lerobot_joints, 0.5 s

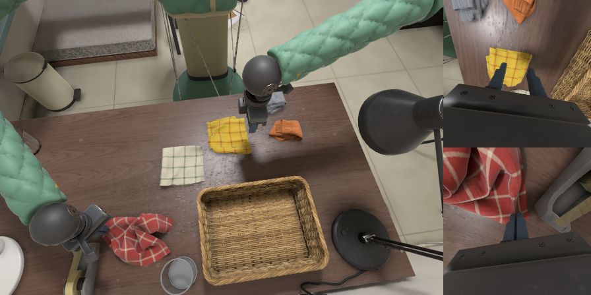R joints 92 41 -112 76 -84 69 -13, 926 -344 27, 1 0 -100, 73 -69 1, 2. L joints 102 43 -112 119 91 -73 -15, 659 130 132, 0 0 -100, 100 0 0, 43. Torso joints 595. Base. Camera 997 16 740, -40 2 -92, 9 100 -1
{"right_j1.pos": 91.8, "right_j2.pos": 40.9, "right_j3.pos": -112.4, "right_j4.pos": 75.7, "right_j5.pos": -83.8, "right_j6.pos": 69.1, "right_j7.pos": -13.1, "right_grip.pos": 2, "left_j1.pos": 102.0, "left_j2.pos": 42.6, "left_j3.pos": -112.2, "left_j4.pos": 119.1, "left_j5.pos": 90.6, "left_j6.pos": -73.1, "left_j7.pos": -15.2, "left_grip.pos": 39, "t1.pos": 594.7, "forward.pos": 0.0, "left.pos": 0.0, "turn_left.pos": 0.0}

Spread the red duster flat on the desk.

{"right_j1.pos": 92.9, "right_j2.pos": 47.1, "right_j3.pos": -113.3, "right_j4.pos": 82.4, "right_j5.pos": -85.5, "right_j6.pos": 68.8, "right_j7.pos": -2.8, "right_grip.pos": 0, "left_j1.pos": 102.0, "left_j2.pos": 42.6, "left_j3.pos": -112.2, "left_j4.pos": 119.1, "left_j5.pos": 90.6, "left_j6.pos": -73.1, "left_j7.pos": -15.2, "left_grip.pos": 39, "t1.pos": 594.6, "forward.pos": 0.0, "left.pos": -0.1, "turn_left.pos": 0.0}
